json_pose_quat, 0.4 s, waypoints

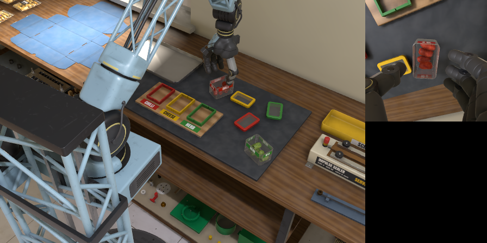R 737 -26 112, -1 0 -100, 48 88 -1, 73, tips 0 -49 176, 30 47 178, 0 47 178, -30 47 178. Base. Camera -445 -563 1119, 61 37 -70, 52 -86 0
{"arm": {"position": [0.737, -0.026, 0.112], "rotation": [0.003, -0.249, -0.968, 0.003], "gripper": 0.073, "thumb": [0.000, -0.049, 0.176], "index": [0.030, 0.047, 0.178], "middle": [0.000, 0.047, 0.178], "ring": [-0.030, 0.047, 0.178]}, "base": [0.000, 0.000, 0.000]}

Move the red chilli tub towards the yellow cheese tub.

{"arm": {"position": [0.739, -0.028, 0.071], "rotation": [0.002, -0.251, -0.968, 0.003], "gripper": 0.074, "thumb": [0.000, -0.050, 0.176], "index": [0.030, 0.048, 0.178], "middle": [0.000, 0.048, 0.178], "ring": [-0.030, 0.048, 0.178]}}
